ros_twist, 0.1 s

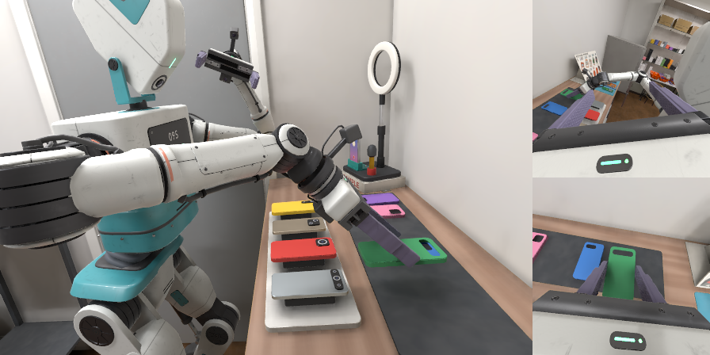R 644 -224 88, 69 9 -71, 13 -99 0, 64. L 308 25 406, 23 -96 -18, -86 -29 43, 128. Camera 521 -683 368, -19 93 -30, 98 17 -10

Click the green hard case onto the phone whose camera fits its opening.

right_twist: {linear: {x: -0.222, y: -0.069, z: 0.020}, angular: {x: 0.00, y: 0.01, z: 0.04}}
right_gripper: {position: 0.053}
left_twist: {linear: {x: 0.000, y: 0.000, z: 0.000}, angular: {x: 0.00, y: 0.00, z: 0.00}}
left_gripper: {position: 0.128}
